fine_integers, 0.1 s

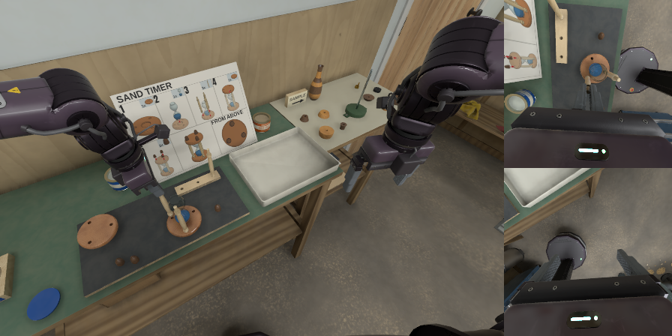R 398 -322 234, 0 0 -100, 0 -100 0, 110. L 502 169 167, 6 -16 -98, -94 -35 0, 7. Base. Camera 132 -12 636, 65 -10 -75, -15 -99 0
39752,-32169,23431,-31396,-21,35,11000,50156,16855,16669,24974,-17272,2190,661,0,0,0

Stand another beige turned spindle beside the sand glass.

39819,-32213,23398,-31383,-19,44,11000,50069,16879,16148,24978,-17261,2162,0,5,-13,-1
